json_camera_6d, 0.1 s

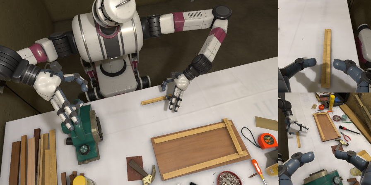R -171 15 602, 81 39 43, -4 77 -63, 38, tips 0 -29 129, 23 103 129, 0 27 130, -23 103 129. L 127 9 969, -68 59 43, -27 -75 61, 31, tips 0 25 129, 23 -103 129, 0 -23 130, -23 -103 129. Camera 873, -2 -53 -85
{"right": {"position": [-0.171, 0.015, 0.602], "rotation": [0.582, -0.499, -0.642, -0.038, 0.772, -0.635], "gripper": 0.038, "thumb": [0.000, -0.029, 0.129], "index": [0.023, 0.103, 0.129], "middle": [0.000, 0.027, 0.130], "ring": [-0.023, 0.103, 0.129]}, "left": {"position": [0.127, 0.009, 0.969], "rotation": [-0.681, -0.302, -0.667, -0.268, -0.745, 0.611], "gripper": 0.031, "thumb": [0.000, 0.025, 0.129], "index": [0.023, -0.103, 0.129], "middle": [0.000, -0.023, 0.130], "ring": [-0.023, -0.103, 0.129]}}

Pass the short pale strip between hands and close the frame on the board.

{"right": {"position": [-0.171, 0.015, 0.602], "rotation": [0.582, -0.499, -0.642, -0.038, 0.772, -0.635], "gripper": 0.038, "thumb": [0.000, -0.029, 0.129], "index": [0.023, 0.103, 0.129], "middle": [0.000, 0.027, 0.131], "ring": [-0.023, 0.103, 0.129]}, "left": {"position": [0.126, 0.012, 0.973], "rotation": [-0.682, -0.304, -0.665, -0.264, -0.746, 0.611], "gripper": 0.031, "thumb": [0.000, 0.025, 0.129], "index": [0.023, -0.103, 0.129], "middle": [0.000, -0.024, 0.130], "ring": [-0.023, -0.103, 0.129]}}
